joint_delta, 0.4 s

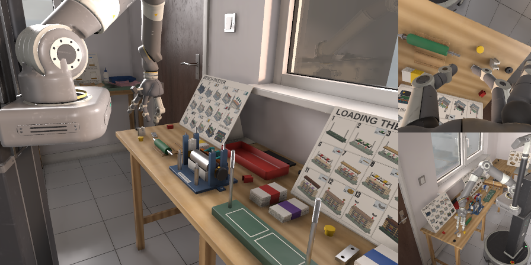R joints -38 49 34 100 -50 51 -47, 303 507 114, -2 0 -100, -56 83 1, 32, tips 0 -29 176, 30 125 156, 0 27 178, -30 125 157. Torso joints 755. Base. Camera 236 -723 463, 21 92 -32, 98 -22 2

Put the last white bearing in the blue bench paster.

R418577497382487529475501t500500500i500500500m500499500r500500500 B500500500
